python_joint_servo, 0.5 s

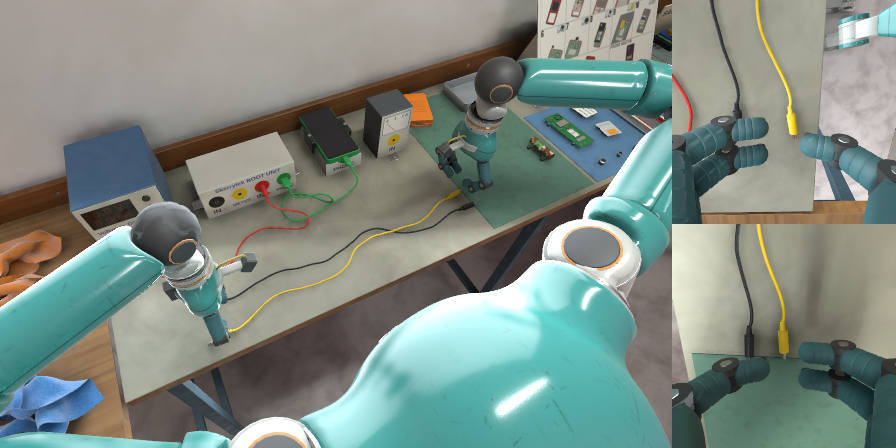R joints 105 106 -64 131 108 -87 52, 378 -316 915, 1 1 -100, 100 1 1, 21, tips 0 -19 129, 12 18 130, -12 18 130. L joints 110 88 -59 137 110 -92 67, 357 215 928, 0 -2 -100, -98 18 0, 23, tips 0 21 129, 12 -20 131, -12 -19 130. Torso joints 365. Base. Camera 48 191 1531, 49 -31 -82, -53 -85 0
right.servo_j([1.825, 1.849, -1.121, 2.292, 1.888, -1.524, 0.902])
right.gripper.move(0.021)
right.move_thumb(0.000, -0.019, 0.129)
right.move_index(0.012, 0.018, 0.130)
right.move_middle(-0.012, 0.018, 0.130)
left.servo_j([1.916, 1.535, -1.029, 2.387, 1.925, -1.612, 1.163])
left.gripper.move(0.023)
left.move_thumb(0.000, 0.021, 0.129)
left.move_index(0.012, -0.020, 0.131)
left.move_middle(-0.012, -0.019, 0.130)
torso.move(0.365)
base.move(0.000, 0.000, 0.000)

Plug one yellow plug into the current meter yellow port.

right.servo_j([1.825, 1.848, -1.121, 2.293, 1.887, -1.525, 0.903])
right.gripper.move(0.020)
right.move_index(0.012, 0.019, 0.131)
left.servo_j([1.872, 1.615, -1.040, 2.429, 1.906, -1.572, 1.300])
left.move_index(0.012, -0.021, 0.131)
left.move_middle(-0.012, -0.020, 0.131)
